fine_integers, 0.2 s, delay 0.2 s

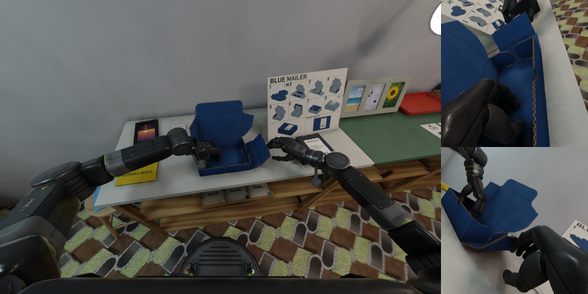R 480 -225 871, 40 51 -77, 47 61 64, 34, tips 15 22 124, 21 71 125, 4 72 125, -12 72 122, -28 74 109. L 455 37 837, 1 -1 -100, -59 81 -1, 25, tips 15 -28 123, 21 -66 125, 4 -70 125, -12 -72 121, -28 -73 109. Base. Head 0 48. Camera 85 -2 1384, 64 0 -77, 0 -100 0
47952,-22546,87103,8905,26099,9499,3434,1520,2193,12405,2094,7089,12539,429,7165,12494,-1247,7174,12159,-2785,7383,10914,45482,3749,83671,-9730,29788,-153,2473,1494,-2834,12299,2084,-6648,12461,396,-6965,12486,-1233,-7158,12133,-2771,-7340,10928,0,0,0,17,8392

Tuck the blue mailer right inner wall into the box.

47668,-17117,88880,6271,26207,11853,3478,1516,2190,12406,2146,7141,12464,426,7214,12493,-1250,7253,12162,-2777,7402,10907,45295,3983,82732,-9759,29846,-19,3267,1507,-2314,12486,2097,-7023,12550,393,-7135,12556,-1231,-7163,12130,-2772,-7356,10929,-4,4,4,31,8377
